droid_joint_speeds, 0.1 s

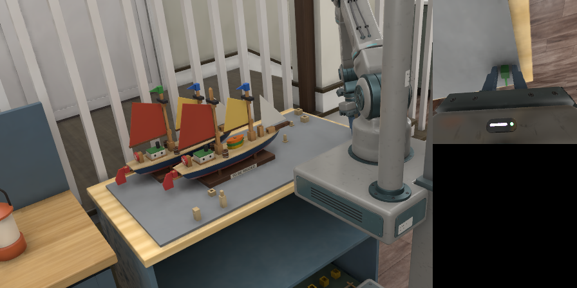R joints 32 47 -10 112 2 32 -31, 369 -295 26, -21 4 -98, -19 -98 0, 29. Torso joints 569. Base. Camera -566 868 703, 78 -46 -42, -55 -82 -13

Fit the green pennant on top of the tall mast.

[0.01, 0.01, 0.00, -0.01, 0.00, 0.00, 0.00, 0.74, 0.000, 0.000, 0.000, 0.00]
